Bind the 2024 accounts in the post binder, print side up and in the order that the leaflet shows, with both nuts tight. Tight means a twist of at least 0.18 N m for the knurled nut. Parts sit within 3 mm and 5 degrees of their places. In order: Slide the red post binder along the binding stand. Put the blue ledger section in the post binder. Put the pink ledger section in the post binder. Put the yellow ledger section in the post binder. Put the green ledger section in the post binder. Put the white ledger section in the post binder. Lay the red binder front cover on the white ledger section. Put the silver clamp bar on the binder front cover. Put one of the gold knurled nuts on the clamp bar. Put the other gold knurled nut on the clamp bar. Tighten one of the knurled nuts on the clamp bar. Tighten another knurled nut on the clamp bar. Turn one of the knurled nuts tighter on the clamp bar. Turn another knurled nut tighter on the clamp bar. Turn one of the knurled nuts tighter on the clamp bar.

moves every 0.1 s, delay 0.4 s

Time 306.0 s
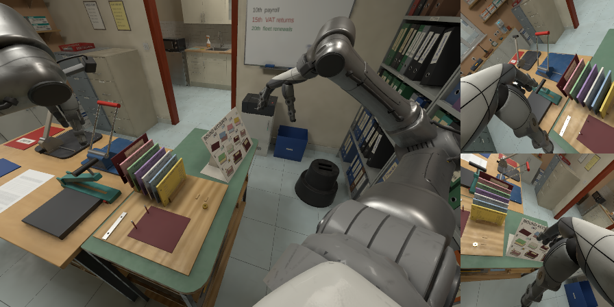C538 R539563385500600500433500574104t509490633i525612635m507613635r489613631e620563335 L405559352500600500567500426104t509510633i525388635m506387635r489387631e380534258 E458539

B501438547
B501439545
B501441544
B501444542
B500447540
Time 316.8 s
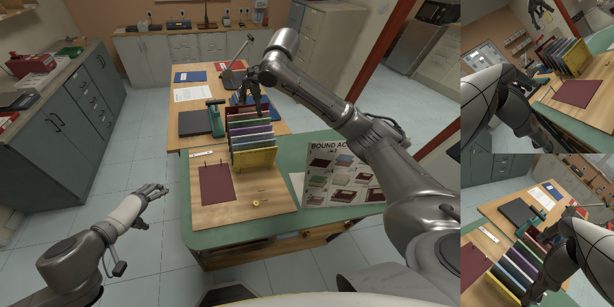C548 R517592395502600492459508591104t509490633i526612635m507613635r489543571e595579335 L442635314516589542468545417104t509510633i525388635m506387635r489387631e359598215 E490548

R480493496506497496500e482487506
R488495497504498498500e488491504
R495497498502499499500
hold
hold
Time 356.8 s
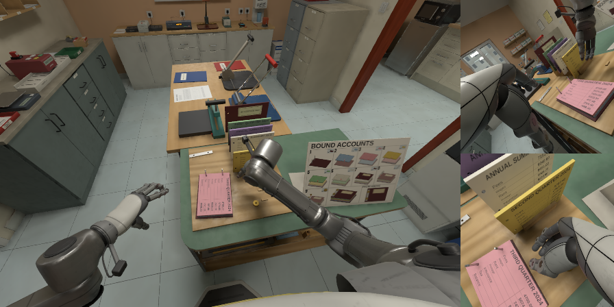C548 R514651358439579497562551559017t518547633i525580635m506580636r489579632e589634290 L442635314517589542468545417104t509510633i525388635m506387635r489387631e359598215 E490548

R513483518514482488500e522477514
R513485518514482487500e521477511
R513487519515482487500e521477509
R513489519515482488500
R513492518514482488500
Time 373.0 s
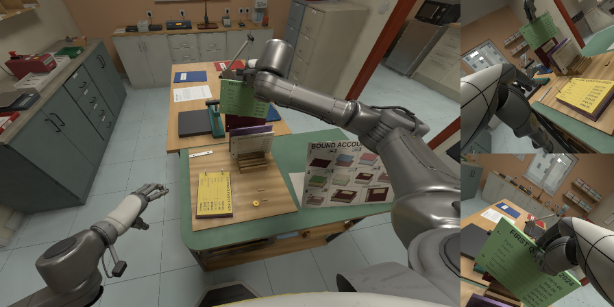C548 R519583410488596526494473596000t521562625i526579638m507576637r489574632e602572333 L442635314517589542468545417104t509510633i525388635m506387635r489387631e359598214 E490548

R494542461482515515500
R493544462482515515500
R492546464482515515500
R492547466483515516500
R492547467483515516500e499542470
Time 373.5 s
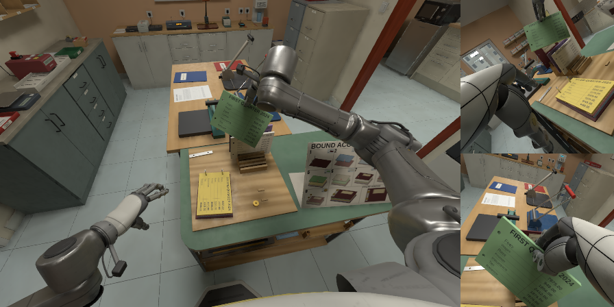C548 R516594389465594503523505597000t521562625i526579638m507576637r489574632e602584329 L442635314517589542468545417104t509510633i525388635m506387635r489387631e359598215 E490548

R492546469482515515500e498539468
R491545471482515515500e496539466
R491544474483515515500e494538463
R491542476483515515500e493536462
R491539479483515515500e492532462
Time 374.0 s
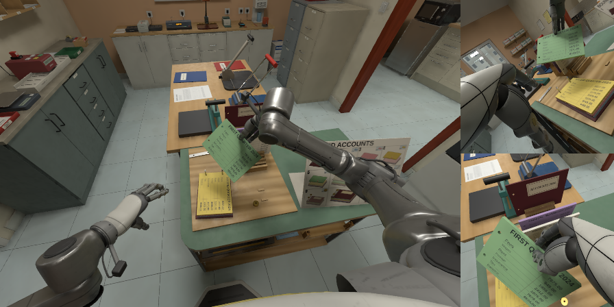C548 R511617371439578490541543580000t521562625i526579638m507576637r489573632e602606316 L442635314517589542468545417104t509510633i525388635m506387635r489387631e359598215 E490548

R490537482483515515500e490529463
R489534486484515515500
R489530490484515515500
R490526492484514514500
R495515496490509509500
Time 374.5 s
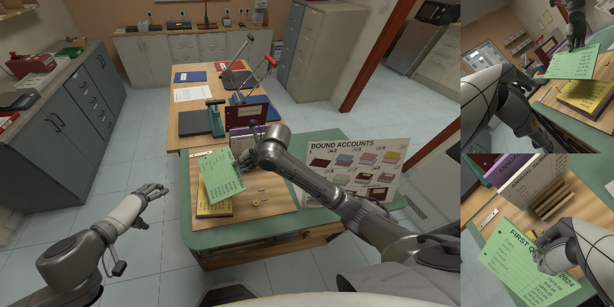C548 R505639358417554488543576549000t521563625i526580638m507576637r489573632e599625297 L442635314517589542468545417104t509510633i525388635m506387635r489387631e358598215 E490548

R499504498
R501499499500501501500
hold
hold
R501508498505499500500
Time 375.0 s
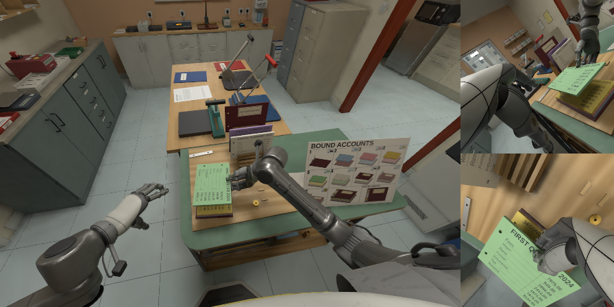C548 R499653354405530498530594516000t521563625i526580638m507576637r489573632e592636282 L442635314517589542468545417104t509510633i525388635m506387635r489387631e359598215 E490548

R501516497509498500500
R501516497
R501511498502500500500
R501508499
R501506499
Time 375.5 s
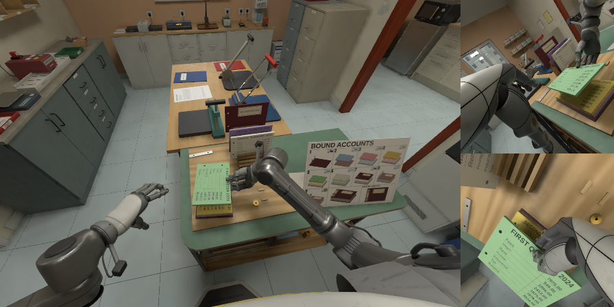C548 R499655354405530499529594519000t521563625i526580638m507576637r489573632e592637280 L442635314517589542468545417104t509510633i525388635m506387635r489387631e359598215 E490548

R501506499
R501506499
hold
R501500499
hold
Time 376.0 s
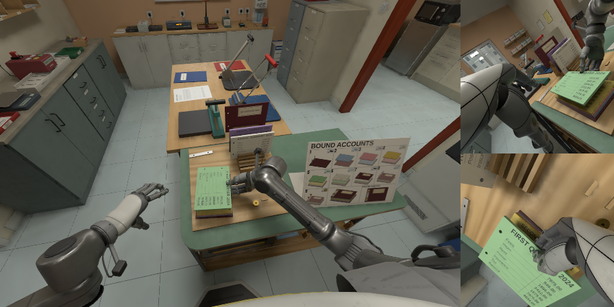C548 R499661353405530500530592524000t521563625i526580638m507576637r489573632e592638276 L442635314517589542468545417104t509510633i525388635m506387635r489387631e359598215 E490548

hold
R500503499501499496500
R500506499501499493500
R500505499
R500501500
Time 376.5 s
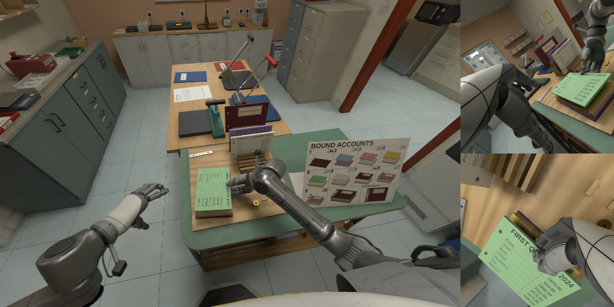C548 R499663353405531500530592524000t521563625i526580638m507576637r489573632e591639276 L442635314517589542468545417104t509510633i525388635m506387635r489387631e359598215 E490548

R501501499500500500500
hold
Rt499497502i499505499m500505500r500506500
Rt495476510i498506499m500509500r500509500
Rt494469511i498506499
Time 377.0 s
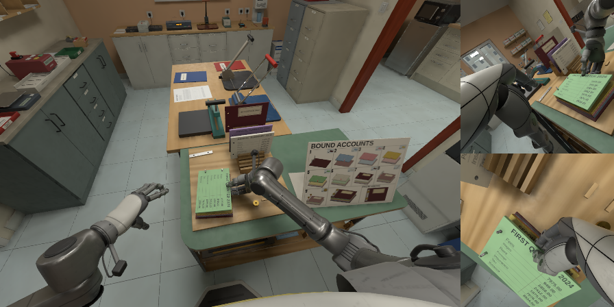C548 R498665353407537500536590525000t521563625i526580638m507575637r489573632e591638278 L442635314517589542468545417104t509510633i525388635m506387635r489387631e359598215 E490548

R501501499t495471508i499504498m500510500r500504500
Rt500499500i501498499m500511501
Rt503514497i501494499m500512502r500500501
Rt503517496m500513503r500499501
Rt502510497r500497501
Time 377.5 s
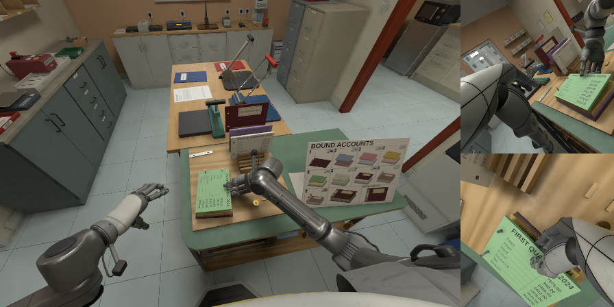C548 R498665353407537500536590525014t519550631i524584637m507576636r489578632e590638278 L442635314517589542468545417104t509510633i525388635m506387635r489387631e359598216 E490548

Rt501505498i500495499m500513502r500495500
Ri500492499m500514502r500497499
R502503499500500500500i500491499m500513502r500500499
Ri500490499r500502500
Rr500502500
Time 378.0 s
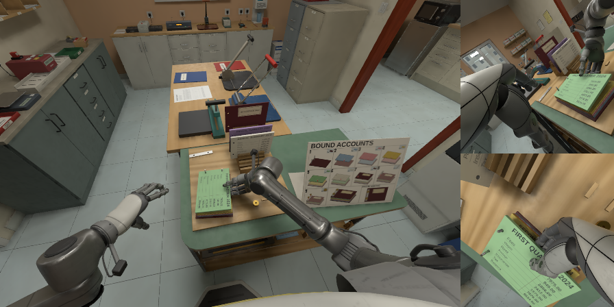C548 R498665354407537499536590525016t518549632i525583636m507578637r489579633e590638278 L442635314517589542468545417104t509510633i525388635m506387635r489387631e359598216 E490548

Ri500495500m500512501
Ri499500500m500511501
R503502499500500499500i499503500m500510500
R507503499500500492500i498505499
R513502500501500485500i499504499
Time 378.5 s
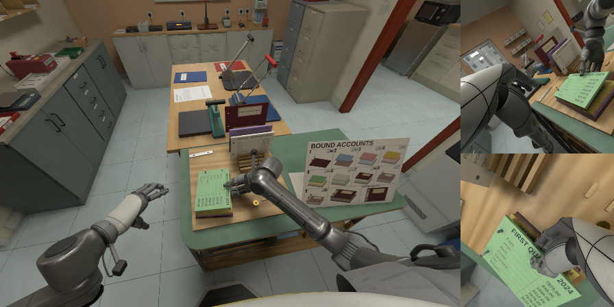C548 R498665354407537500536590525010t519551631i525577635m507578637r489577632e590638278 L442635314517589542468545417104t509510633i525388635m506387635r489387631e359598216 E490548

R518497500501500485500m500511501
R520488500501499489500i501498500m500506502e511490514
R518477501504496492500t500499500i501496500m500496500e515487516
R515469504508491492500t499498501m500492498r500501500
R512470508511487490500t499497502
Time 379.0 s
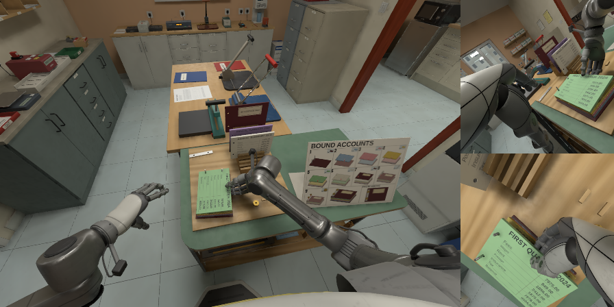C548 R501666354412548500546585526015t519551631i524583635m507582637r489578632e590637281 L442635314517589542468545417104t509510633i525388635m506387635r489387631e359598216 E490548

R511473513513484487500t499497502i500500501r500501499
R511474520514483486500
R512473525514483487500t500499500
R514473529514483487500
R515473532515483486500r500501500
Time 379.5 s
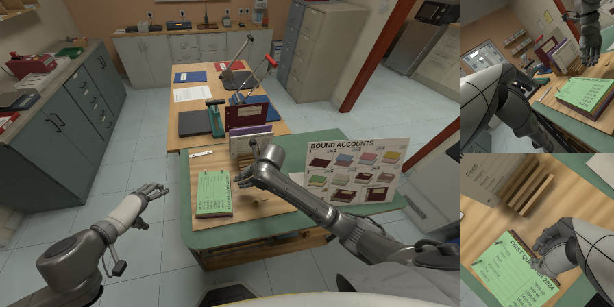C548 R509655356423563497557572540016t518549632i525580635m507581636r489578632e597631289 L442635314517589542468545417104t509510633i525388635m506387635r489387631e358598215 E490548

R515473533515483486500
R514475534514483487500e511468525
R513477534514483487500e511469522
R513479533515484487500e509473517
R512482530515484487500
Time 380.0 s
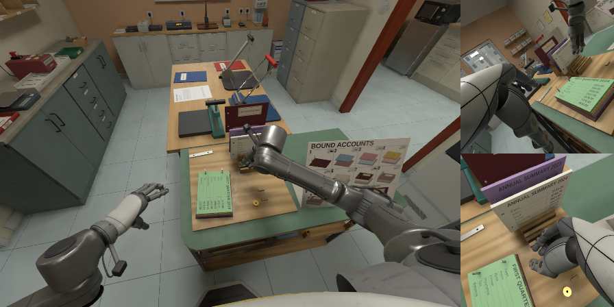C548 R516644367441580495555545570017t518547633i525581636m507581636r489579631e603617305 L442635314517589542468545417104t509510633i525388635m506387635r489387631e359598215 E490548

R510485528515483487500
R509490524515483487500
R507493520515483487500
R505497515515483487500
R504501511515483487500
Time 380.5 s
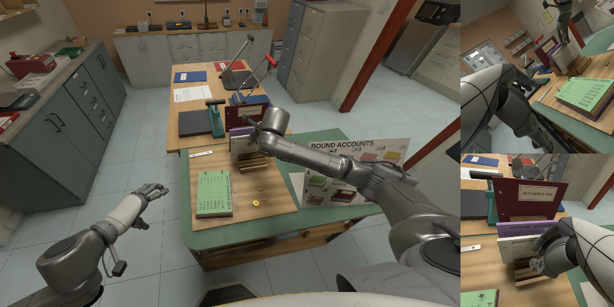C548 R524632386464593503537512592017t518547633i525580636m507581636r489580631e608602316 L442635314516589542468545417104t509510633i525388635m506387635r489387631e359598215 E490548

R502505506515483488500
R501509502514485489500e507500495
R501515500509490492500
R501519499504495497500
R500518498
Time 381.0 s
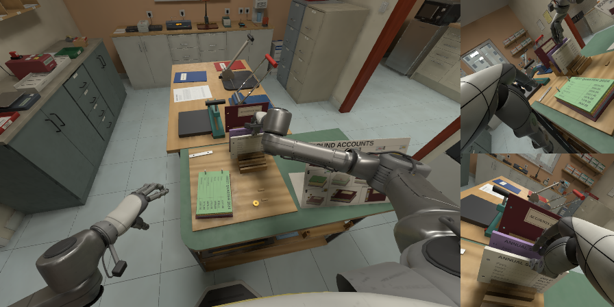C548 R528629399487597522501478598017t518547633i525580636m507581636r489580631e612595317 L442635314517589542468545417104t509510633i525388635m506387635r489387631e359598215 E490548

R500514499
R500512499
R500510499
R500506499
hold
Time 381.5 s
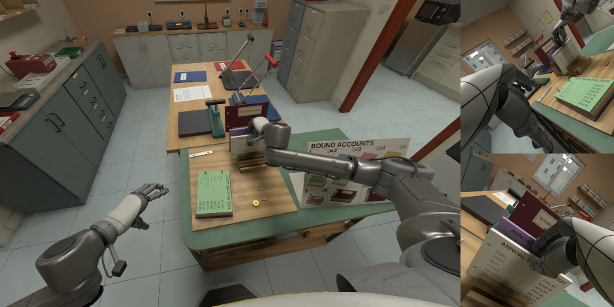C548 R529635400494594533482466592017t518547633i525580636m507581636r489580631e613597314 L442635314517589542468545417104t509510633i525388635m506387635r489387631e358598215 E490548

hold
hold
Rt504519490i501493500m500491499r500494500
Rm500491500
Ri501492500m500492500
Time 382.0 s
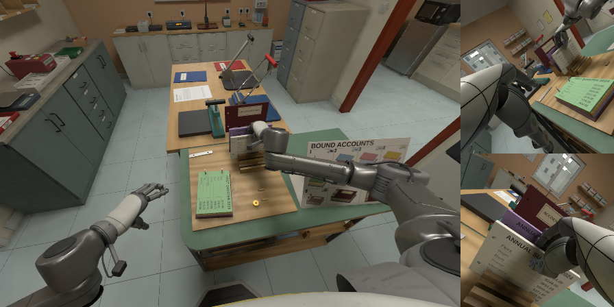C548 R529641400493594533483466592017t518547633i525580636m507580636r489580631e612600313 L442635314516589542468545417104t509510633i525388635m506387635r489387631e358598215 E490548

Rt503516490i500492500m499492499r499495500
Rt505522485m499490498r499492499
Rt506525481i499491499r499490499
Rt506525480i499490498r500488497
Rt506525479r501487496
Rt506524480r501488496
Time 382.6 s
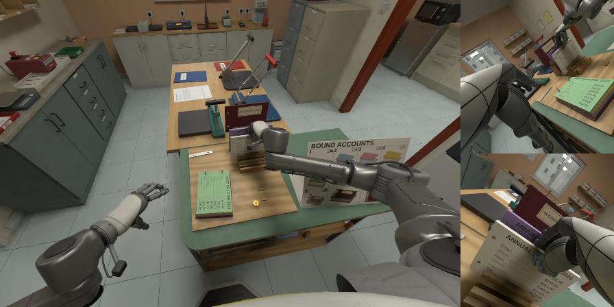C548 R529640400493594534482466592002t520557628i526575637m507575637r489577632e612600313 L442635314517589542468545417104t509510633i525388635m506387635r489387631e358598215 E490548

hold
R501498498500501500500
hold
R500497499
R500492499
R500485498
R499476497498503502500e500488508
R496469496496505504500e499485511
R494471493491509509500e496489511
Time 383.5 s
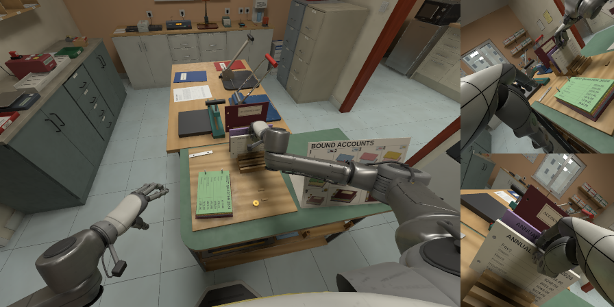C548 R529640400494594534482466592000t521559626i527575637m506575637r489576632e613600313 L442635314516589542468545417104t509510633i525388635m506387635r489387631e358598215 E490548

R492479488485513513500e493495509
R491486484483515515500i499486498m500492498r500504501e492500507
R491491482483515516500t505522483m500493498r500507501e492503504
R491494479483515516500i499486497r500508501
R491497477483514516500t505520484m500491497
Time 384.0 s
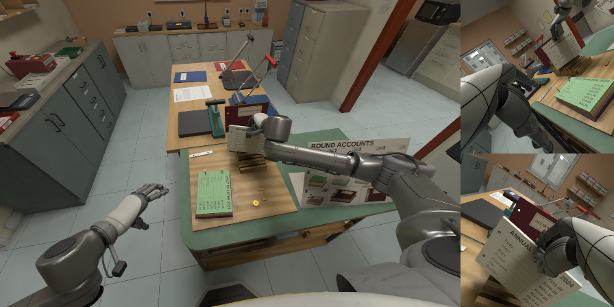C548 R527629398487596526493473596000t521561624i526578637m506574637r489571631e613595316 L442635314516589542468545417104t509510633i525388635m506387635r489387631e358598215 E490548

R491501475483514515500m500490497r500498500
R490503474483514515500r500495500
R490505473483514516500
R490508473483515516500
R490511473483515516500
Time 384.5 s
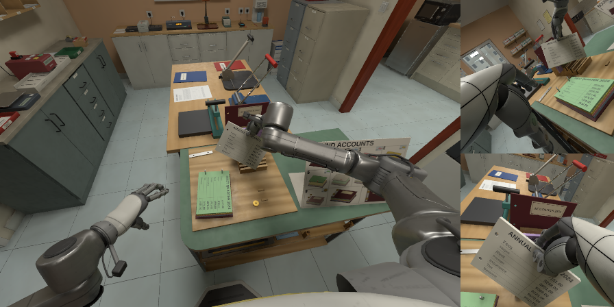C548 R521626387462593503523506597000t521562624i527578637m506576638r489580632e610598317 L442635314517589542468545417104t509510633i525388635m506387635r489387631e359598215 E490548

R489513473484514516500r500496498e495522483
R489515472484514516500r500494498
R489517473483514516500r500493497
R488520474483514516500r500493497
R487523475483514516500r500493498
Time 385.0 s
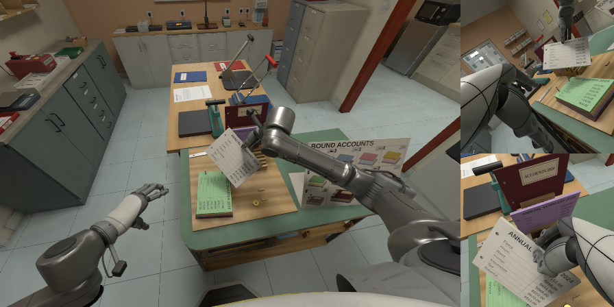C548 R514630373436576490540544581000t521562624i527578637m507576638r489576632e607608311 L442635314517589542468545417104t509510633i525388635m506387635r489387631e359598215 E490548

R486526476483514516500
R486529479484514516500
R485534482484513516500
R485534486485513515500
R491522491490509509500
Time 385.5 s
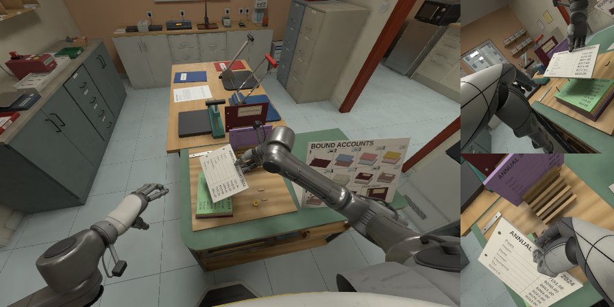C548 R506640359414550491539576551000t521562624i526579637m506575637r488573630e603623297 L442635314517589542468545417104t509510633i525388635m506387635r489387631e358598215 E490548

hold
hold
hold
hold
R500508500500501498500
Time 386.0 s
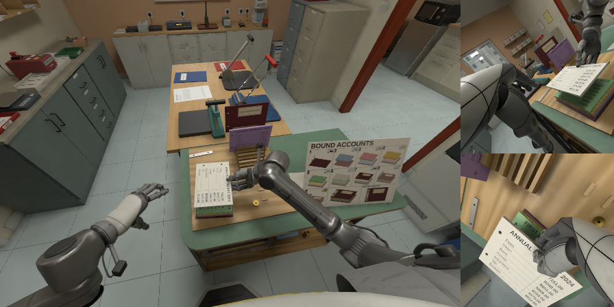C548 R499653353404528500528593524000t521562624i526579637m506575637r488573630e596635280 L442635314517589542468545417104t509510633i525388635m506387635r489387631e359598215 E490548

R498516500500502495500
R498516500500501496500
R500510499
R501507499e501500500
R501506499e501500500
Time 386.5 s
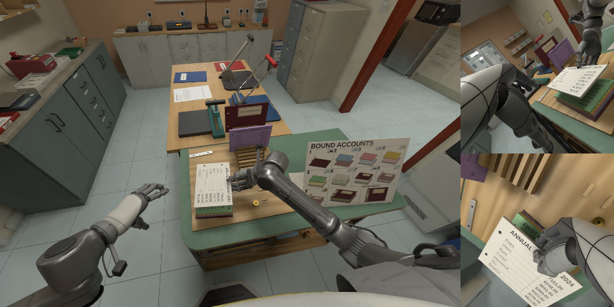C548 R499656354405531501530592523000t521562624i526579637m506575637r488573630e595636280 L442635314516589542468545417104t509510633i525388635m506387635r489387631e358598215 E490548

R501506499
R501506499
R501503499
hold
Rr500502501
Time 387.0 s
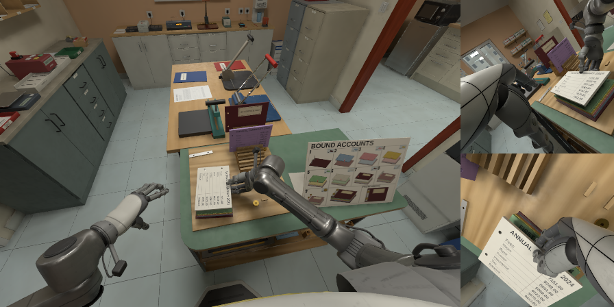C548 R498662354406534501533592523000t521562624i526579637m506575637r488573630e594636280 L442635314517589542468545417104t509510633i525388635m506387635r489387631e358598215 E490548

Rr501503502
R501499499500500500500r501504502
R500500499500500498500r501502501
R499501498500501496500r500499500
Rr499497498
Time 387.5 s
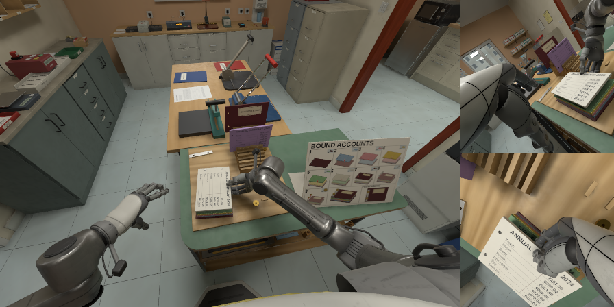C548 R498663354406534501533591523000t521562624i526579637m506575637r488574631e594637279 L442635314517589542468545417104t509510633i525388635m506387635r489387631e359598215 E490548

R500501499
R501501499
Rr500498499
Rt499495503i498504499m500504500r500504500
Rt497487507i496506499m500506500r500507500
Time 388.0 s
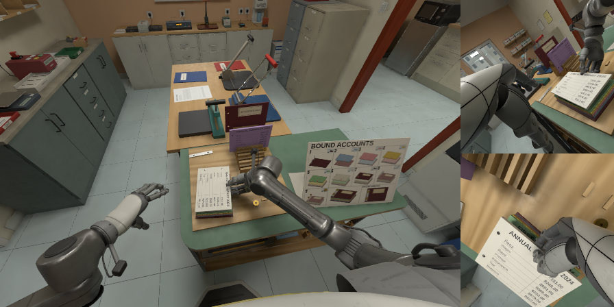C548 R498663354407538502537590523000t521563623i527579637m507575638r488575631e593637280 L442635314517589542468545417104t509510633i525388635m506387635r489387631e359598215 E490548

Rt496483509i496506499m500509500r500509500
R501502499500500500500t497484507i498503499m500510501r500510500
Rt500499500i501497499m500511501r500510500
Rt502509496m500511502r499508501
Rt502511495i502497500r499505502
Rm500509502r499501502
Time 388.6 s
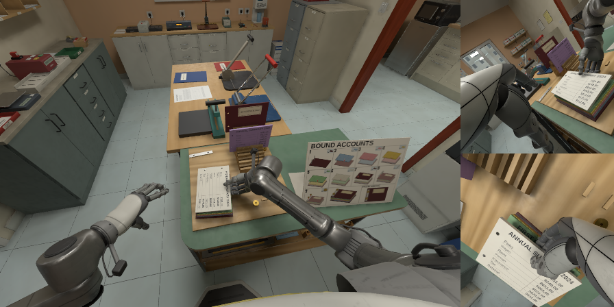C548 R498663354407538502537590523016t518549631i523585636m507577637r489579631e593637281 L442635314517589542468545417104t509510633i525388635m506387635r489387631e359598216 E490548

Rt501503498i501498500m500508502r499498502
Ri501497500m500507502r499497501
Ri500496500r499496500
Rr500496499
Ri499498499m500509500r500497498
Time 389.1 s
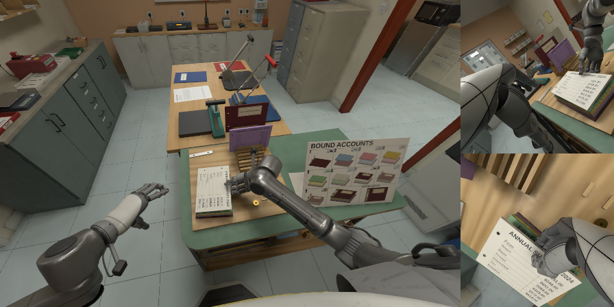C548 R498663354408538502537590523008t520556628i525581636m507578638r488581632e593637281 L442635314517589542468545417104t509510633i525388635m506387635r489387631e359598216 E490548

R501502499500500499500i499500499m500510500r501500498
R506503499500500492500i499501499m500509500r501502499
R512502499501500485500t500502499i499502499m500511500r500503500
R518497500501500485500i500502500m500511501r500502501
R520486501501499490500t500501500i500501501m500506502
R520473504504495492500t500498502i501499502m500497501e515485519
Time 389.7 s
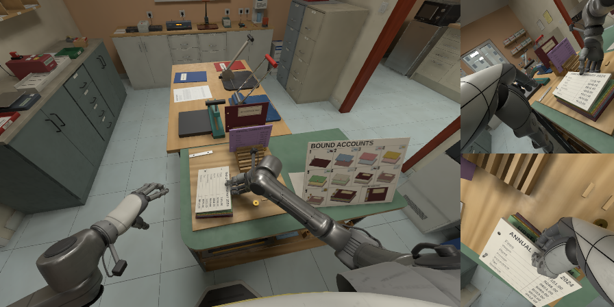C548 R498663354408539502538589523005t520556627i525579635m507576637r488576630e592636281 L442635314517589542468545417104t509510633i525388635m506387635r489387631e359598216 E490548

R517463508507491492500t499494504i501499501m500494499e516479527
R513459517511486489500t498492505m500495498r500501500
R511461526513483487500t498493504i500499499m500498498
R509463533514482486500t499495503m500499498
R509464536514482486500t499497502
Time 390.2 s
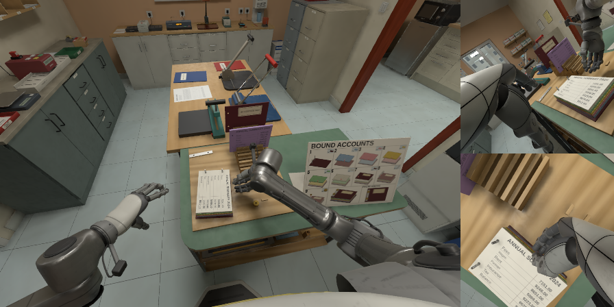C548 R506659354418557501556579527010t520557627i524582636m507586639r488579631e596632287 L442635314517589542468545417104t509510633i525388635m506387635r489387631e359598215 E490548

R509464539514482486500
R509466541514482487500t500499500
R509467543515483487500e502463531
R508468544515483487500e501463528
R508469545515483487500e499465525
